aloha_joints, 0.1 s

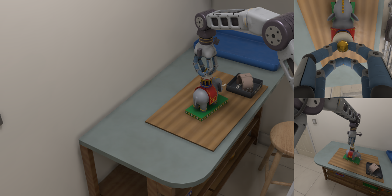R joints 21 34 74 0 71 168, 903 -225 224, 0 0 -100, -99 15 0, 18, tips 18 -17 146, 18 17 146, -18 6 142, -18 -5 142. Torso joints 348. Base. Camera 244 1106 1131, 49 -66 -58, -82 -57 -5
[0.358, 0.596, 1.299, -0.002, 1.243, 2.937, 0.14, 0.018, -0.017, 0.146, 0.018, 0.017, 0.146, -0.018, 0.006, 0.142, -0.018, -0.005, 0.142, 0.348, 0.000, 0.000, 0.000]

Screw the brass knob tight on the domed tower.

[0.358, 0.596, 1.298, -0.002, 1.244, 2.937, 0.03, 0.018, -0.012, 0.144, 0.018, 0.009, 0.143, -0.018, 0.001, 0.140, -0.018, -0.001, 0.140, 0.348, 0.000, 0.000, 0.000]
